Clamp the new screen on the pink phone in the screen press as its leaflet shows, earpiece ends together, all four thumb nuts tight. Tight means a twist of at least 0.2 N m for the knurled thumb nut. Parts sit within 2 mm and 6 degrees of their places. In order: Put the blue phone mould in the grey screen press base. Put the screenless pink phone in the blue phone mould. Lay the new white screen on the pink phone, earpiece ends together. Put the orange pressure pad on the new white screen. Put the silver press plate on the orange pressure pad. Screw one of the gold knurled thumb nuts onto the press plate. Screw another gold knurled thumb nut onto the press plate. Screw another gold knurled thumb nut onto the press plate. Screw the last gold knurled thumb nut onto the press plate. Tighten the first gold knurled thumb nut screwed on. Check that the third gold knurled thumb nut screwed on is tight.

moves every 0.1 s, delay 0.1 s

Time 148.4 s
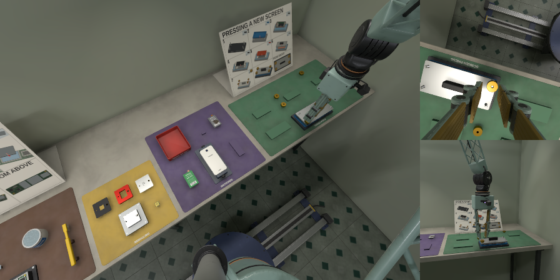C563 R608663367500600500425500434034e584481306

R509495546500489500500
R509502551499488500500
R509501551500488500500
R510501551501488500500
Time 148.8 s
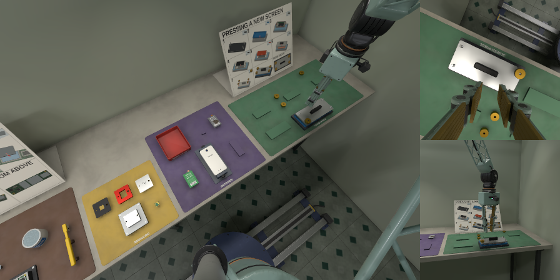C563 R612660386500600498436499423034e584486312

R511501552502488500506
R510501552502488499500
R510501552503488499500
R509502552503488499500
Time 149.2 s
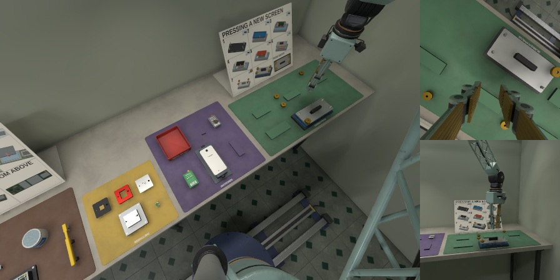C563 R617659408500600498451498413040e585499322

R510502551502488500500
R510502552502488500500
R510502552503488499500
R510506550503488499500
